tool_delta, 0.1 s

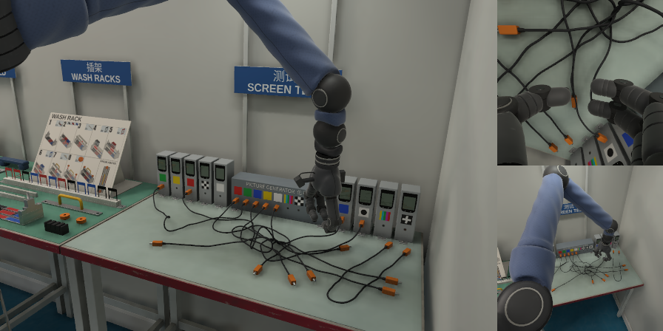R 206 452 933, 4 99 15, -22 -14 97, 22, tips 0 -23 159, 15 22 160, -15 21 160. Base. Camera 543, 0 30 95, 100 -2 0

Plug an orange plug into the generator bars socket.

R481447497506495528500t500499500i500500500m500500500 B500500500
